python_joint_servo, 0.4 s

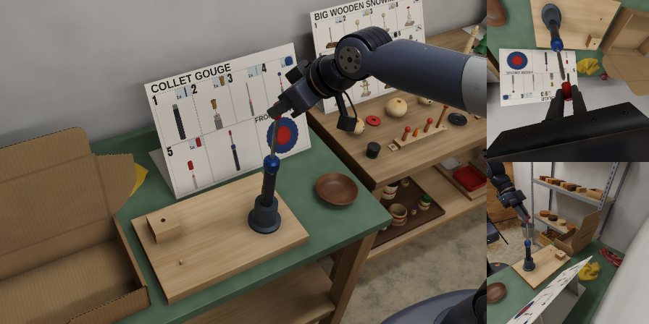R joints -23 12 90 8 42 -12, 512 218 382, 51 32 -80, -52 85 1, 17. Torso joints 540. Camera -105 562 959, 63 -29 -72, -37 -93 4
arm.servo_j([-0.408, 0.205, 1.568, 0.138, 0.729, -0.208])
arm.gripper.move(0.017)
torso.move(0.540)

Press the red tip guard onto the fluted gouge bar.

arm.servo_j([-0.403, 0.208, 1.581, 0.145, 0.715, -0.219])
arm.gripper.move(0.000)
